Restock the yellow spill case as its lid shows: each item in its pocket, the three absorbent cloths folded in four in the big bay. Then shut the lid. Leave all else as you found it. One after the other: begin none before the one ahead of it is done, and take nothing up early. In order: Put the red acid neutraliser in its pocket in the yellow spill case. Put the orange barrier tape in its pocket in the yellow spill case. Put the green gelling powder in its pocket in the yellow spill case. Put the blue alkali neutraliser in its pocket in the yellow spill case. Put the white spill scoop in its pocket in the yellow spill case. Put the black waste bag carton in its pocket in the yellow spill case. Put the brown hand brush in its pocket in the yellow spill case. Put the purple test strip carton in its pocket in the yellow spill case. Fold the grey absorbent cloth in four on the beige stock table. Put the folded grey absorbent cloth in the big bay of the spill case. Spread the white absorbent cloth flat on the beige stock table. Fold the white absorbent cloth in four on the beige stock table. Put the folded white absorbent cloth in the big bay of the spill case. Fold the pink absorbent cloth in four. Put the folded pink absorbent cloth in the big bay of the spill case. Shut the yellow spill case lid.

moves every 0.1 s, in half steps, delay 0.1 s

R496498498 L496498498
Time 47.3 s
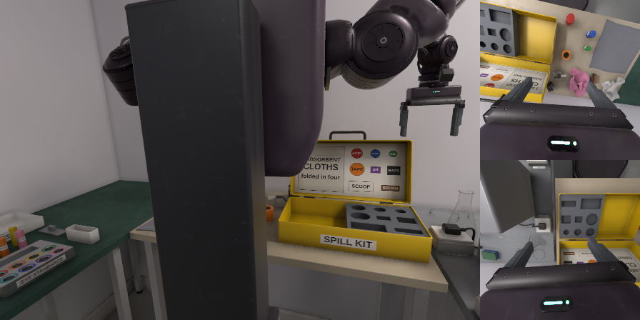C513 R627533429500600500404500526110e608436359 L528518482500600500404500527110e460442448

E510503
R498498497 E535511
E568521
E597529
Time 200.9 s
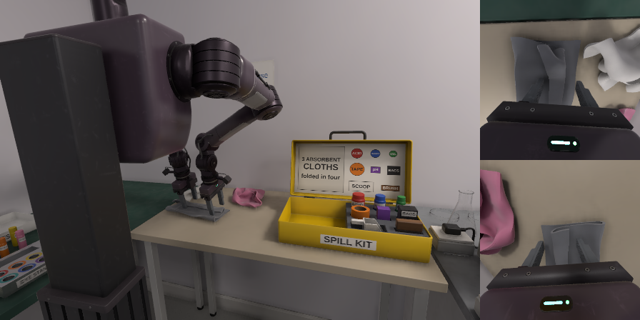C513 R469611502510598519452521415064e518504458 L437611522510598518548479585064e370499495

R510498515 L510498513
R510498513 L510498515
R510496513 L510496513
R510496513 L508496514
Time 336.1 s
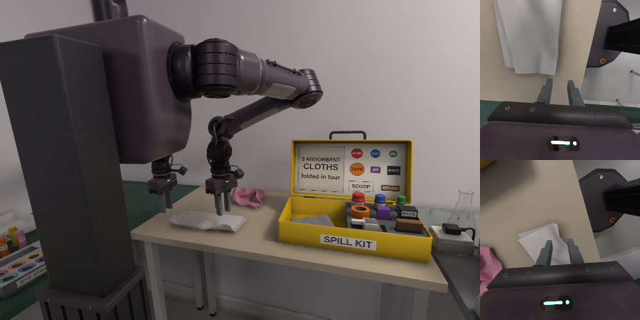C513 R479596460500600500434500425030e544496440 L424598475500600500466500406030e361493495

R496486521500532500500 L471478520
R497488520499532498500 L472480522
R497490520500532500500 L473484524501496502500
R497490520500532500500 L474484526501494502500
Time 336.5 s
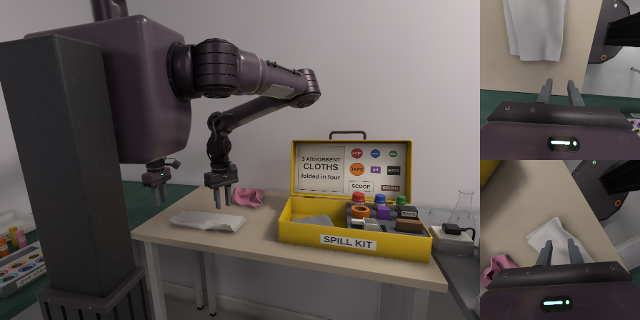C513 R479593465500600500417500444030e543496442 L417593480500600500466500406030e353489493

R497490520502532499500 L474484527500494500500
R496490521502532499500e490492513 L474486527500494500500
R495490519500530500500e489484515 L476488527500494500500
R496492517500526500500e489480515 L479490523e487486494
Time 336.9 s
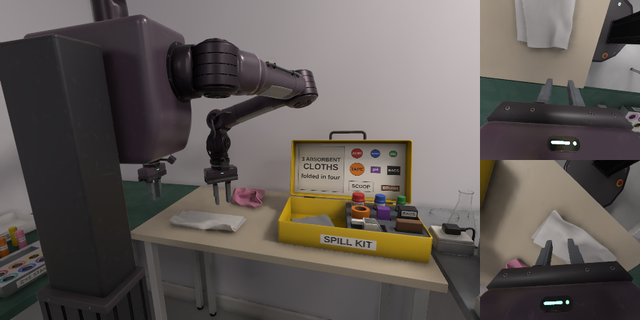C513 R478591470500600500406500466030e541496443 L411590487500600500470500405030e346486490

R498494512500520500500e491486510 L484492519500496500500e493488492
R499494509500516500500 L490492513
L495494504
hold
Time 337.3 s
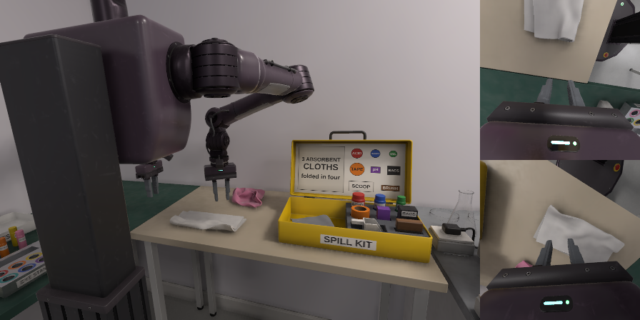C513 R477590473500600500402500483030e539493446 L408588491500600500473500404030e343484488

hold
hold
hold
R491508504500510500522
R478518511500520500500
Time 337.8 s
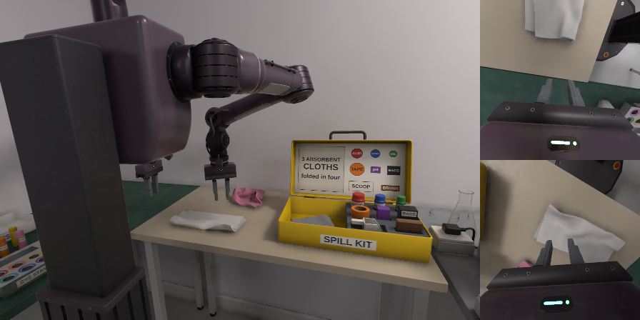C513 R477589473500600500401500483030e539493446 L407588492500600500473500404030e343484488

R467526515500528500500
R462530517500532500500
R460534518502534499500
R461534520503536501500
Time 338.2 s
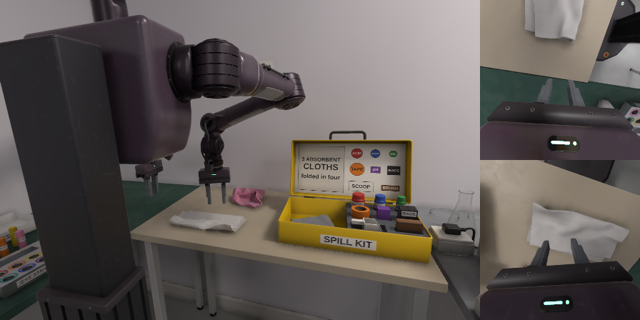C513 R471595477500600499400500503050e533498450 L407588492500600500473500404030e343484488

R462536517501534502500
R465540514500528500500
R471544509502522499500e463524515
R479544506503514501500
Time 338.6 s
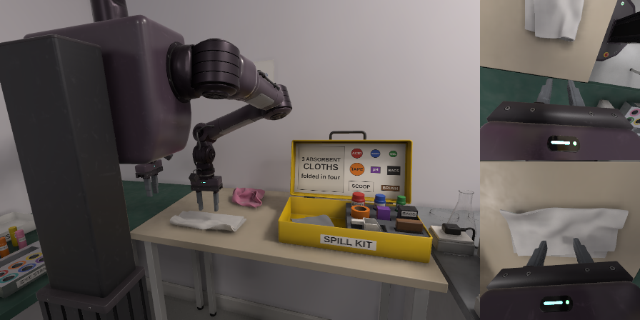C513 R462604481500600500404500528052e524506454 L407588491500600500473500404030e343484488

R490538502501506502500
R499530496500502500500
R502514499 L501498497
hold
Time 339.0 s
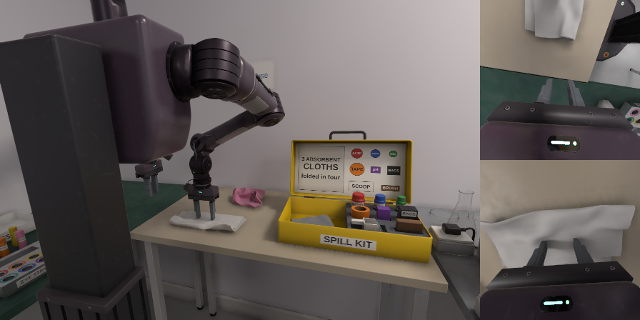C513 R459613482500600500406500535052e520510455 L407588492500600500473500404030e343484488

R501498497
hold
R501500497
R501502497
R501502497
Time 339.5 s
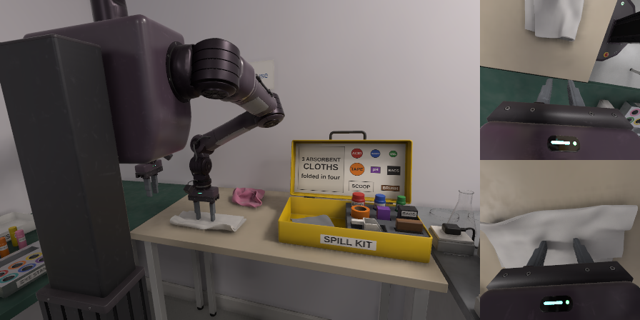C513 R459613482500600500406500535052e520510455 L407588492500600500473500404030e343484488

R501502497
R501502497
R501502497
R501504497
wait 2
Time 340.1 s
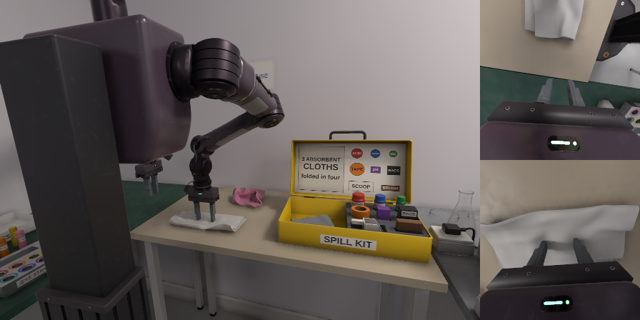C513 R459614482500600500406500535052e519511455 L407588492500600500473500404030e343484488

R501502497500500500490
R501502497500500500490
R501502497500500500490
hold
R501504497500500500490
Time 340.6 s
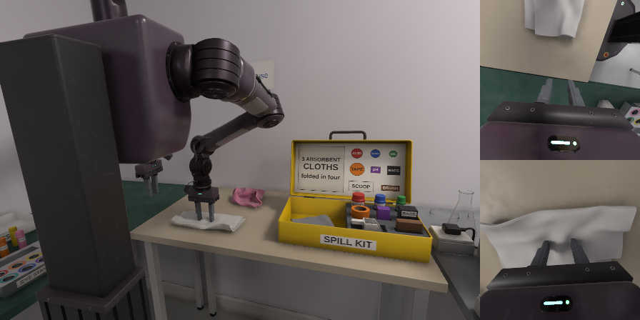C513 R459614482500600500406500535042e519511455 L407588492500600500473500404030e343484488

R501504497500500500490
R501502497500500500490
R501502497500500500490
R501504497500500500490
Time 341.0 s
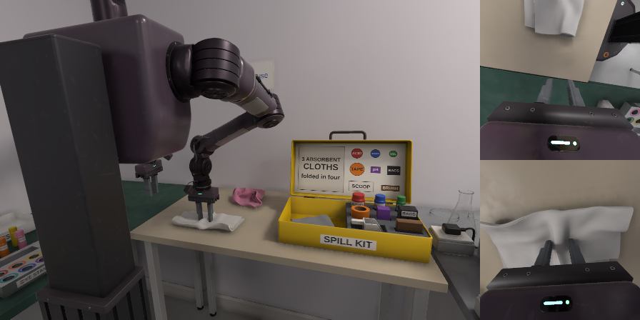C513 R459614482500600500406500535033e519511455 L407588491500600500473500404030e343484488

R501504497500500500490
R501504497500500500490
R503504497500500500490
R503502497500500500490
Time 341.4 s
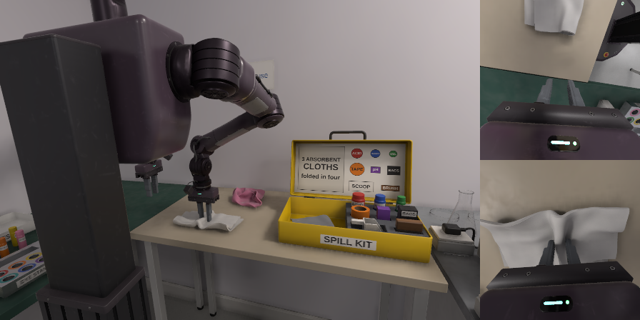C513 R459614482500600500406500535016e519511455 L407588492500600500473500404030e343484488

R503502497500500500492
R503504497500500500493
R503504497500500500495
R503504497500500500495
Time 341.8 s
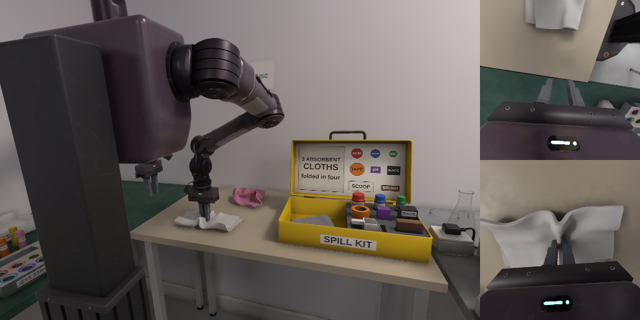C513 R459614482500600501406500535008e519511455 L407588492500600500473500404030e343484488

hold
hold
hold
hold
R503502497
hold
R503504497
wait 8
R503486497498496501500
R505470496498492501500
R509454494500490500500
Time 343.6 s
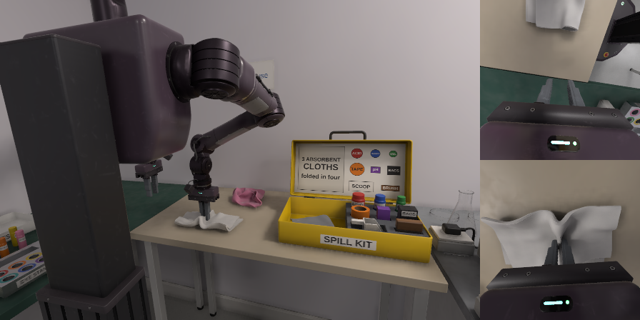C513 R459612482500600500406500533008e520510455 L407588492500600500473500404030e343484488

R510442494500488500500
R515438494498488501500
R517440495498492501500
R519442494500494500500e520464496
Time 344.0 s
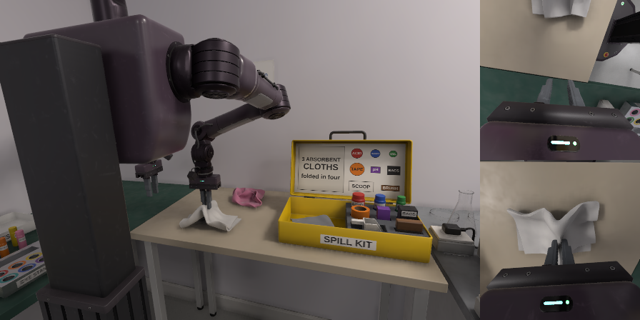C513 R462599481500600500403500525008e524504455 L407588492500600500473500404030e343484488

R521442494500494500500e522458496
R529444493500494500500e526460490
R533448491e527452487
R540454488e531452481
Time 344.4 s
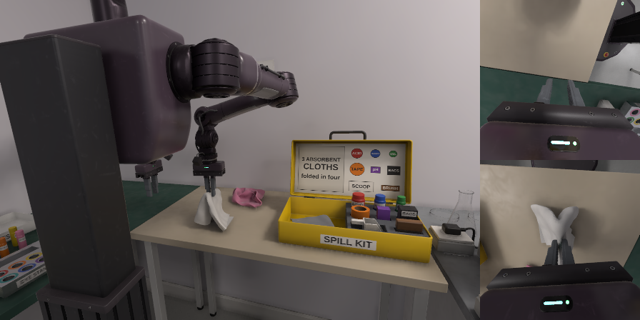C513 R467587481499600500402499522008e530496453 L407588492500600500473500404030e342484488

R545460489e532466477
R545466489499502498500e530468477
R540470488e527464476
R533476491498502501500e522472478
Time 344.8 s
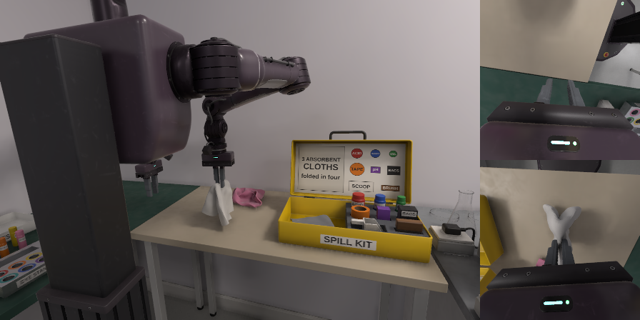C513 R477578479500600500403500523008e538486448 L407588492500600500473500404030e343484488

R523482493e517486483
R513490495500500500500e504490494
Re500498500
hold
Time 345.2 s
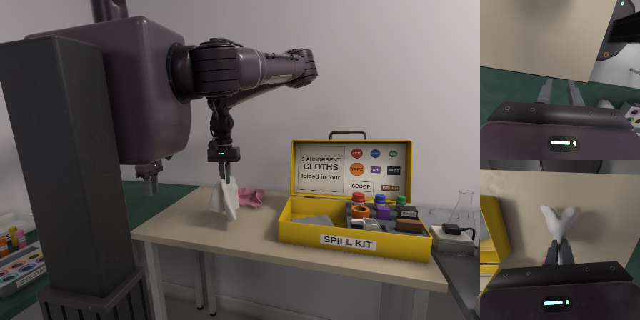C513 R481575478500600499403500524008e541482444 L407588492500600500473500404030e342484488

hold
hold
hold
hold
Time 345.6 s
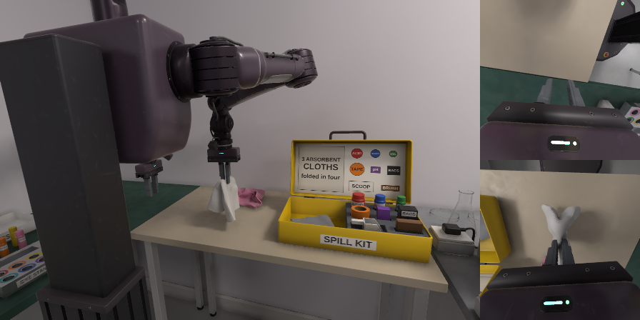C513 R481576478500600499403500524008e541482444 L407588492500600500473500404030e343484488

hold
hold
hold
hold
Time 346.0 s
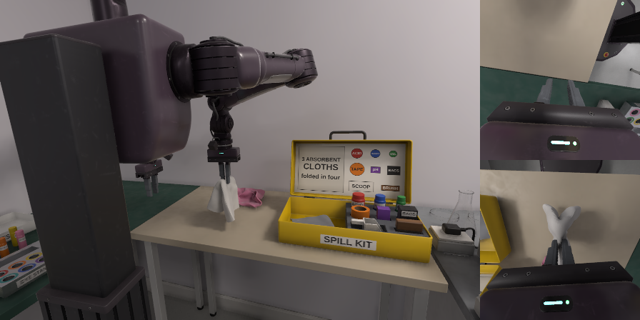C513 R481576478500600499403500524008e541482444 L407588492500600500473500404030e343484488

hold
hold
R516500496
R532500494500502500500
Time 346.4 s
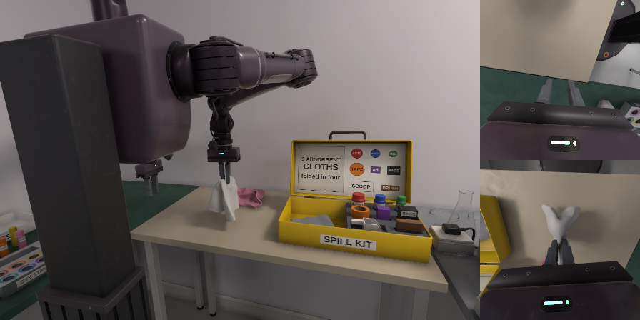C513 R482576478500600499403500524008e541482444 L407588492500600500473500404030e343484488

R545500493502504499500
R555500491502504499500
R558500490500504500500
R556500490500504500500
